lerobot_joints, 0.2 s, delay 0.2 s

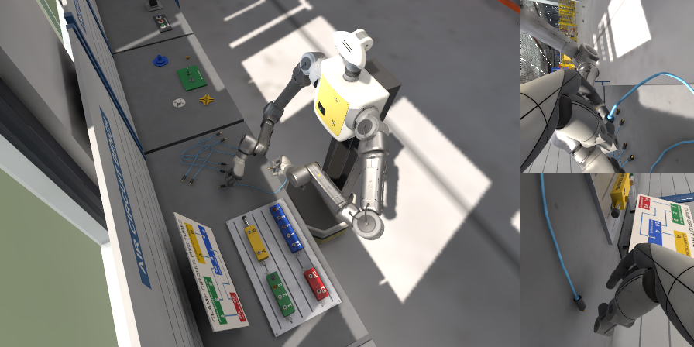R joints 22 17 -43 105 6 -55 -32, 652 -38 62, 68 -19 -70, 27 96 0, 14, tips 16 30 122, 18 72 123, 7 47 80, -11 44 71. L joints 42 64 -69 142 60 -31 -60, 439 58 158, 55 -45 -71, 63 78 0, 1, tips 18 -40 122, 19 -66 123, 7 -49 68, -11 -46 60. Torso joints 793. Base. Camera 848 783 1406, -23 -49 -84, -91 42 0
{"right_j1.pos": 22.2, "right_j2.pos": 16.9, "right_j3.pos": -42.6, "right_j4.pos": 104.6, "right_j5.pos": 5.6, "right_j6.pos": -55.4, "right_j7.pos": -32.4, "right_grip.pos": 13, "right_thumb_x.pos": 16.3, "right_thumb_y.pos": 29.7, "right_thumb_z.pos": 121.8, "right_index_x.pos": 17.8, "right_index_y.pos": 72.4, "right_index_z.pos": 123.3, "right_middle_x.pos": 6.7, "right_middle_y.pos": 46.8, "right_middle_z.pos": 80.5, "right_ring_x.pos": -10.9, "right_ring_y.pos": 43.7, "right_ring_z.pos": 71.1, "left_j1.pos": 42.0, "left_j2.pos": 64.2, "left_j3.pos": -68.9, "left_j4.pos": 142.4, "left_j5.pos": 59.7, "left_j6.pos": -30.9, "left_j7.pos": -59.8, "left_grip.pos": 1, "left_thumb_x.pos": 18.0, "left_thumb_y.pos": -40.3, "left_thumb_z.pos": 121.9, "left_index_x.pos": 18.8, "left_index_y.pos": -65.6, "left_index_z.pos": 123.5, "left_middle_x.pos": 6.9, "left_middle_y.pos": -49.1, "left_middle_z.pos": 67.6, "left_ring_x.pos": -11.1, "left_ring_y.pos": -46.5, "left_ring_z.pos": 60.1, "t1.pos": 793.5, "forward.pos": 0.0, "left.pos": 0.0, "turn_left.pos": 0.0}

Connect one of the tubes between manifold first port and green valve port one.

{"right_j1.pos": 22.4, "right_j2.pos": 17.1, "right_j3.pos": -42.7, "right_j4.pos": 102.1, "right_j5.pos": 6.4, "right_j6.pos": -52.8, "right_j7.pos": -33.1, "right_grip.pos": 13, "right_thumb_x.pos": 16.5, "right_thumb_y.pos": 29.5, "right_thumb_z.pos": 121.9, "right_index_x.pos": 17.7, "right_index_y.pos": 72.5, "right_index_z.pos": 123.3, "right_middle_x.pos": 6.7, "right_middle_y.pos": 46.9, "right_middle_z.pos": 80.6, "right_ring_x.pos": -10.9, "right_ring_y.pos": 43.7, "right_ring_z.pos": 71.1, "left_j1.pos": 42.0, "left_j2.pos": 64.3, "left_j3.pos": -68.9, "left_j4.pos": 142.4, "left_j5.pos": 59.7, "left_j6.pos": -30.9, "left_j7.pos": -59.9, "left_grip.pos": 0, "left_thumb_x.pos": 21.0, "left_thumb_y.pos": -52.3, "left_thumb_z.pos": 116.9, "left_index_x.pos": 20.4, "left_index_y.pos": -55.6, "left_index_z.pos": 119.4, "left_middle_x.pos": 6.9, "left_middle_y.pos": -49.1, "left_middle_z.pos": 67.7, "left_ring_x.pos": -11.1, "left_ring_y.pos": -46.4, "left_ring_z.pos": 60.2, "t1.pos": 793.4, "forward.pos": -0.1, "left.pos": 0.0, "turn_left.pos": 0.0}
